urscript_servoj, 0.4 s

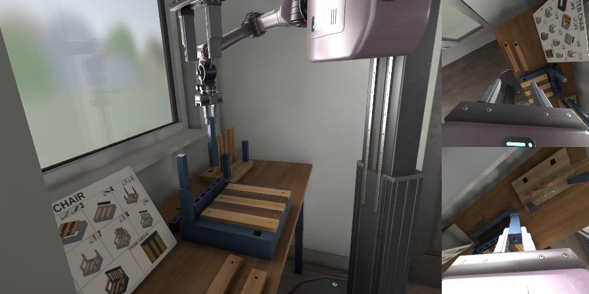R joints 96 77 -118 100 -67 -3 -3, 412 -425 332, 0 0 -100, -90 -43 0, 24. L joints 135 38 -129 98 -77 32 -13, 503 236 576, 0 0 -100, 43 -90 0, 63. Torso joints 947. Base. Camera 559 696 546, -15 -95 -29, -98 18 -7
servoj([1.6682, 1.3386, -2.0541, 1.7430, -1.1760, -0.0469, -0.0548]) # right
rq_move(200) # right
servoj([2.3539, 0.6699, -2.2546, 1.7063, -1.3467, 0.5640, -0.2327]) # left
rq_move(108) # left
set_torso([0.947])
set_base([0.000, 0.000, 0.0000])

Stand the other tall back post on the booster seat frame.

servoj([1.6516, 1.2960, -2.0551, 1.8901, -1.1707, -0.1081, -0.1763]) # right
rq_move(255) # right
servoj([2.3535, 0.6706, -2.2544, 1.7075, -1.3458, 0.5629, -0.2318]) # left
set_base([0.000, 0.000, 0.0002])
